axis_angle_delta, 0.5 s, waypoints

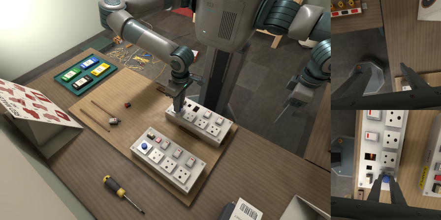R 516 46 90, 1 0 -100, 100 -1 1, 22. L 363 417 167, 0 0 -100, 100 0 0, 90. Base. Camera 950 320 727, -48 -39 -79, -60 80 -3

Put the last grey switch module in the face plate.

right position: 0.0 0.1 0.5; rotation: -0.05 0.77 0.64 0.8; gripper: 3.7
left position: 0.0 0.0 0.0
base: 0.0 0.0 0.0
